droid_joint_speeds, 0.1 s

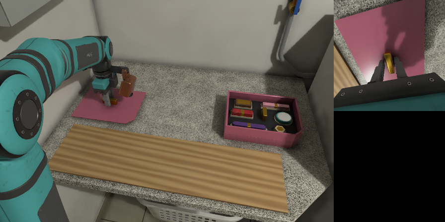R joints -5 3 111 0 65 101, 660 51 28, 0 0 -100, 99 -10 0, 28. Camera -86 -274 678, 73 10 -68, 11 -99 -2

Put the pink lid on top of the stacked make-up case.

[0.00, 0.00, 0.00, 0.00, 0.00, 0.00, 0.75]
